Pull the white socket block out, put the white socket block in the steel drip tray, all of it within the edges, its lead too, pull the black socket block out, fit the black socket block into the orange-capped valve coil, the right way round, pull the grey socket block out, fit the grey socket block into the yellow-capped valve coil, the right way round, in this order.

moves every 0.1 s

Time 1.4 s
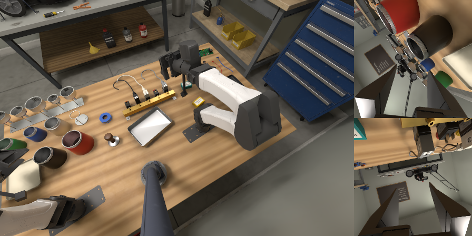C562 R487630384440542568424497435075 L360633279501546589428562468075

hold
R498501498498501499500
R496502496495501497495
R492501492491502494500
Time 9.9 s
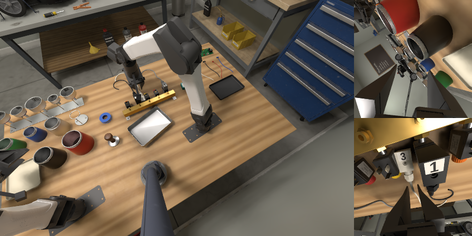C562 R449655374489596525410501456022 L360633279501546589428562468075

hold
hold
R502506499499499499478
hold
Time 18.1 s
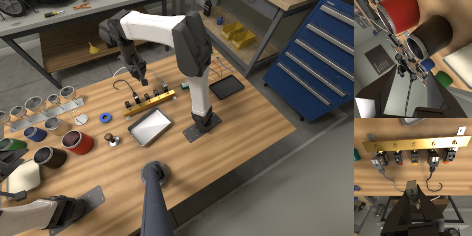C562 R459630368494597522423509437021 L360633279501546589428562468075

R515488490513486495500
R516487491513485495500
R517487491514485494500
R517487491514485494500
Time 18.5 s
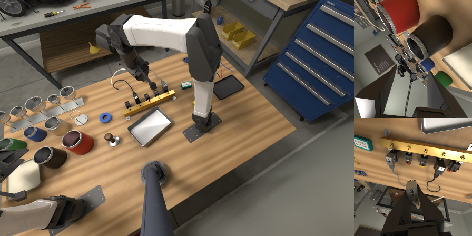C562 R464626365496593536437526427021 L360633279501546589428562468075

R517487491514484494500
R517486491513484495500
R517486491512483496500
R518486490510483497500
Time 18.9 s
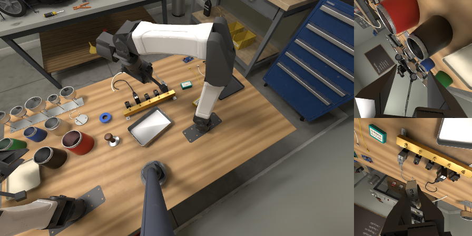C562 R471621361493588548455540420021 L360633279501546589428562468075

R518487490508481498500
R517490489505480499500
R517494489502480500500
R517498488500479501500
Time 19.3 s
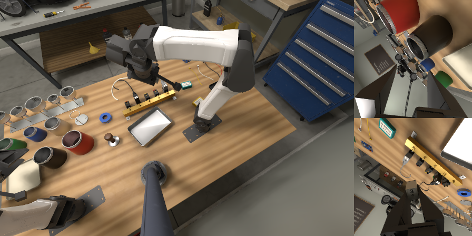C562 R477618357483586549476544414021 L360633279501546589428562468075

R517501488499479502500
R517505489499480502500
R517509490500480502500
R517512489500480502500
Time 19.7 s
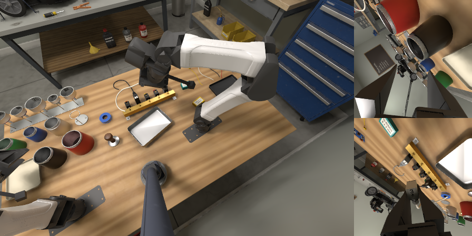C562 R484620353470586542498543410021 L360633279501546589428562468075

R516513488500480501500
R517513487499479501500
R518514487499479500500
R517514488499481501500
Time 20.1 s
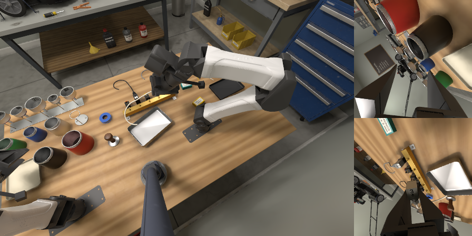C562 R491625348459586531522542412021 L360633279501546589428562468075

R515513489499483500500
R513510492499487500500
R510508494499490500500
R508506496500494500500
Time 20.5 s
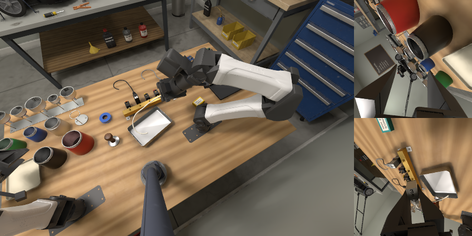C562 R495628346454586523535542416021 L360633279501546589428562468075

R506505497500496500500
R505504497500497499500
hold
hold
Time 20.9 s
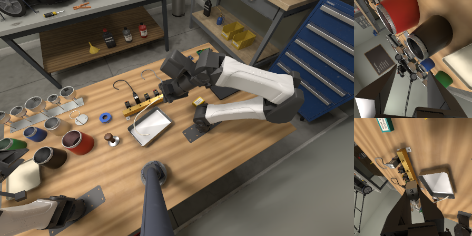C562 R496628345453585522537542417021 L360633279501546589428562468075

R503503499499499499500
hold
hold
hold
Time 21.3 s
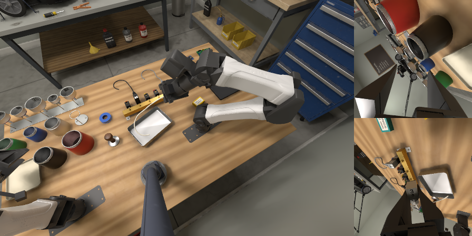C562 R496628345453586522538542417021 L360633279501546589428562468075

hold
hold
R497508500500500498500
R493515500499500497500
R493525501498500495500
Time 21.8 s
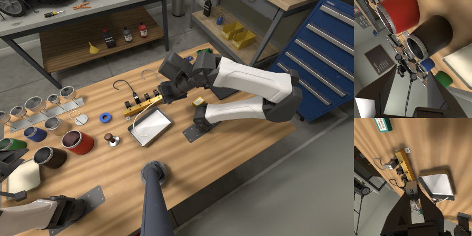C562 R495631345455587521539540417021 L360633279501546589428562468075

R496530501496498493500
R495527503494497491500
R493520506492497488500
R493516507490497485500
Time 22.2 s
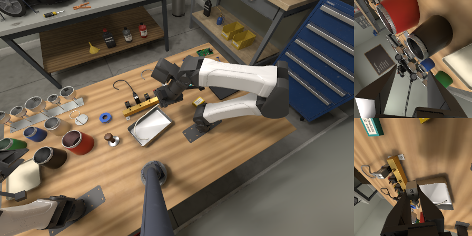C562 R494641346468594513546527415021 L360633279501546589428562468075

R494514507489496484500
R493511507489497484500
R492511507489498485500
R491509502490503487500
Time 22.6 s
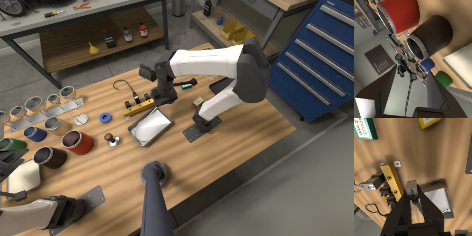C562 R492646348489599499551505414021 L360633279501546589428562468075

R491508497492509490500
R491505495496514494500
R491502494499518498500
R493500491501519501500
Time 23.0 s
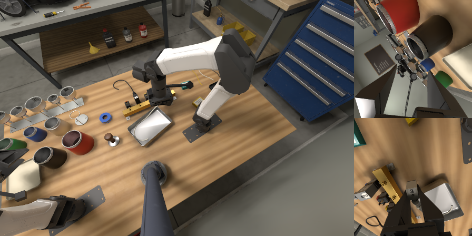C562 R490648346497600495534497406021 L360633279501546589428562468075

R495500489502520502500
R495500488502520502500
R496500488502520503500
R496500487502521502500
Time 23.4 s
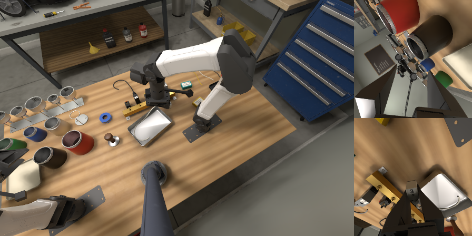C562 R489648342494600498509499400021 L360633279501546589428562468075

R496500487502520502500
R495500488502520502500
R495500488502520502500
R494500488502521503500
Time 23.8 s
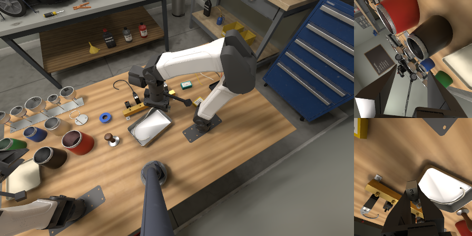C562 R488647337494600501483500401021 L360633279501546589428562468075

R494500488502521503500
R496500487502521502500
R497500487501520501500
R498500487501520501500
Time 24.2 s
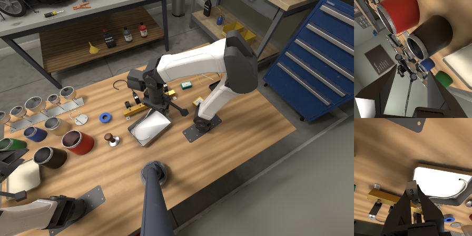C562 R487647332494600504458502409021 L360633279501546589428562468075

R497500488501520501500
R496502488502520503500
R494505490503520504500
R494510493505519506500
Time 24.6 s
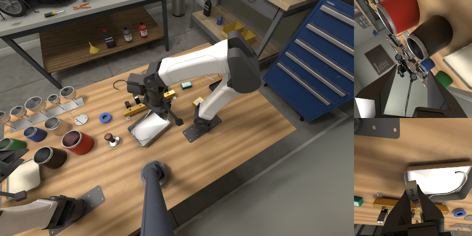C562 R486648328493599508436502423021 L360633279501546589428562468075

R494515497507517508500
R496518500509514509500
R496518502510511509500
R496515502508507508500
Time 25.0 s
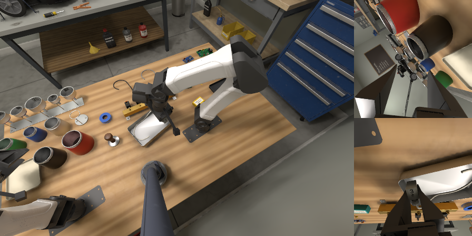C562 R485655328487597520424504435021 L360633279501546589428562468075

R496511502506505506500
R497507502504504505500
R497505501503503504500
hold
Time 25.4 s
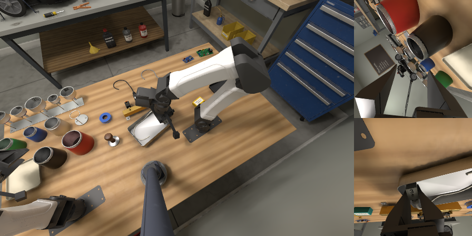C562 R485657328485596525422504438021 L360633279501546589428562468075

hold
hold
R496502501501501502518
hold
R497502500
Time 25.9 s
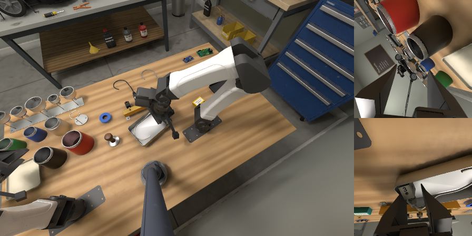C562 R484657328483595525422503438039 L360633279501546589428562468075

R500502500
R500500500
R501490500
R501477500501500500505
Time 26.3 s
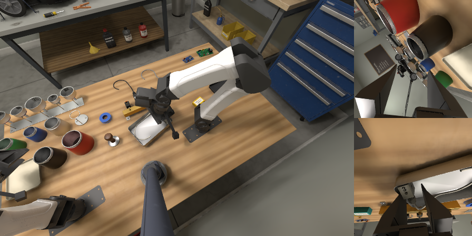C562 R485656328484595525421503438039 L360633279501546589428562468075

R499463501
R494456503
R485456510502503501500
R474461519503504501500
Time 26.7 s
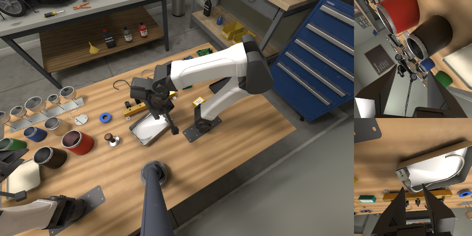C562 R483643329484595526421503439044 L360633279501546589428562468075

R463472530504505502500
R456483536504505503500
R454494537504505503500
R453500538504505503500
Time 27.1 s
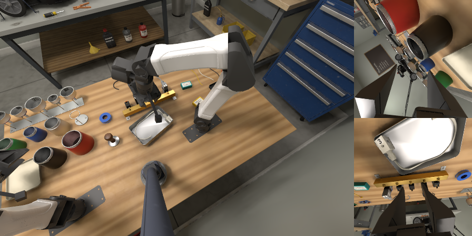C562 R469636340483594531417503445044 L360633279501546589428562468075

R457504535503505502500
R462505532503505502500
R470504526503503502500
R477503520503502502500
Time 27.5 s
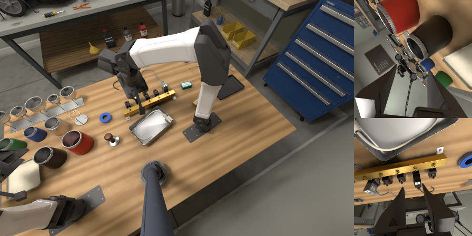C562 R455638351483592534413503450044 L360633279501546589428562468075

R483502514
R488501511
R491500509
R493499507501501501500
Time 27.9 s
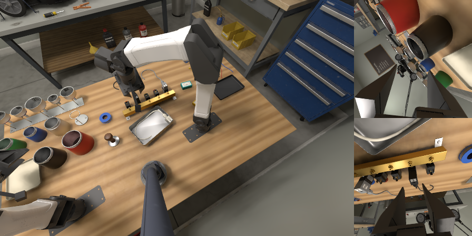C562 R452638354483592535413503451044 L360633279501546589428562468075

R494499505
hold
hold
R496508503500500500500
R496517503499500500495
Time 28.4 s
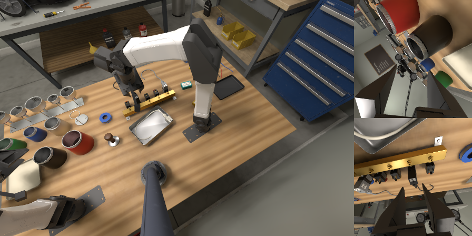C562 R451639354483592535413503451044 L360633279501546589428562468075

R496524504
R498526504
R499524504
R500519503499500499497
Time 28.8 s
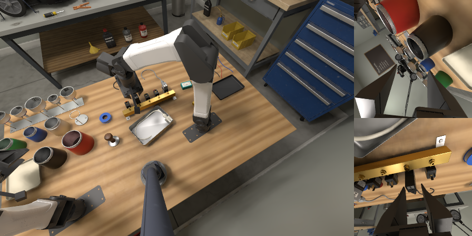C562 R449646356483592535412502452039 L360633279501546589428562468075

R501514502
R501511501
hold
hold
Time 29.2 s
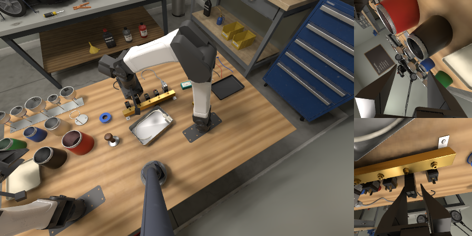C562 R449649356483592535412502452036 L360633279501546589428562468075

hold
R502506500499499499464
hold
hold
